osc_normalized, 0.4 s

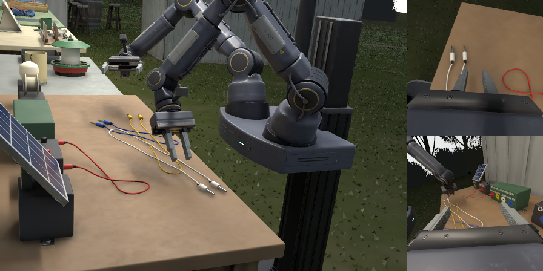R 489 -316 188, 36 93 -7, 93 -36 -9, 110. L 444 228 71, -7 69 -72, 99 10 0, 31. Base. Camera 858 1315 502, -38 -87 -30, -92 37 9

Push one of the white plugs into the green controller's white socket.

[0.000, 0.000, 0.000, 0.000, 0.000, 0.000, -1.00, -0.134, 0.108, -0.017, 0.022, 0.007, 0.236, 0.45, 0.000, 0.000, 0.000]
